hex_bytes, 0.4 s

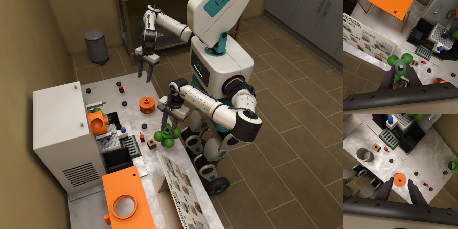R -157 871 1044, -20 98 -6, -82 -13 56, 52. L -19 873 669, -18 98 -7, -83 -12 54, 37. Base. Camera 1190, 0 75 66, 100 0 0

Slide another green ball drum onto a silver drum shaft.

73983B9DC82C777A0080D824987902812868875CAA800800800
